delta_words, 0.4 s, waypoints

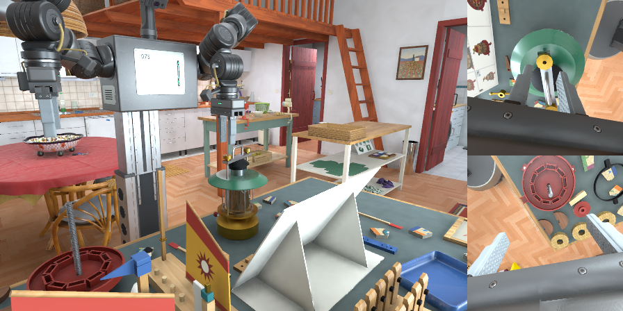R -385 90 617, 0 100 0, 44 0 -90, 110. L -19 163 861, 0 100 0, -59 0 81, 35. Base. Camera 490, 0 24 97, 100 0 0

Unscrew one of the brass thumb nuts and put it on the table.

R right 1 L right 1 down 47 near 2 cw 10
